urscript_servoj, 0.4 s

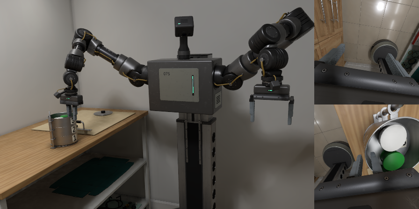R joints -17 127 2 124 -57 17 -48, 371 -504 995, 1 -6 -100, 8 -100 6, 22. L joints -27 132 25 105 -70 33 130, 452 475 1082, 0 0 -100, 0 -100 0, 110. Torso joints 695. Base. Camera 1528 587 1368, -87 -45 -21, -45 89 -4
servoj([-0.2978, 2.2208, 0.0429, 2.1652, -0.9953, 0.2899, -0.8439]) # right
rq_move(203) # right
servoj([-0.4629, 2.3068, 0.4344, 1.8381, -1.2297, 0.5781, 2.2725]) # left
rq_move(0) # left
set_torso([0.695])
set_base([0.000, 0.000, 0.0000])

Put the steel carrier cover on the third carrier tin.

servoj([-0.0279, 2.2453, -0.0654, 2.1243, -1.1141, 0.4865, -0.9091]) # right
rq_move(157) # right
servoj([-0.4604, 2.3077, 0.4361, 1.8423, -1.2307, 0.5781, 2.2767]) # left
set_base([0.000, 0.000, 0.0003])
